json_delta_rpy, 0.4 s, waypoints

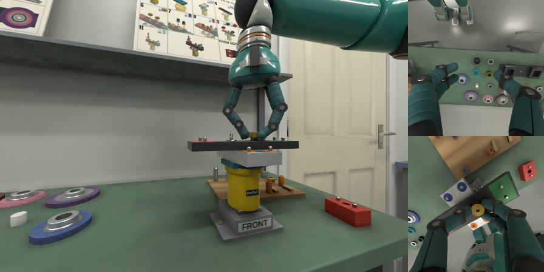R 400 -195 167, 1 1 -100, -56 -83 -1, 14, tips 0 -15 144, 12 18 146, -12 15 146. L 320 210 233, 0 -1 -100, 4 100 -1, 64, tips 0 41 145, 12 -40 147, -12 -40 147. Base. Head -18 0. Camera 185 -28 159, 95 -31 0, -31 -95 0

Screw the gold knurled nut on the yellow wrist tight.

{"right": {"position": {"x": 1.0, "y": -0.9, "z": -0.2}, "rotation": {"roll": 0.0, "pitch": 0.0, "yaw": -28.4}, "grip": 0.00, "thumb": {"thumb_x": 0.0, "thumb_y": 18.3, "thumb_z": -8.6}, "index": {"index_x": 0.0, "index_y": -15.5, "index_z": -5.9}, "middle": {"middle_x": 0.0, "middle_y": -14.6, "middle_z": -5.9}}, "left": {"position": {"x": 0.1, "y": 0.0, "z": 0.0}, "thumb": {"thumb_x": 0.0, "thumb_y": -0.3, "thumb_z": 0.1}, "index": {"index_x": 0.0, "index_y": 0.5, "index_z": 0.0}, "middle": {"middle_x": 0.0, "middle_y": 0.5, "middle_z": 0.0}}, "base": {"forward": -0.1, "left": 0.1, "turn_left": 0.0}, "head": {"pan": 0.1, "tilt": 0.0}}
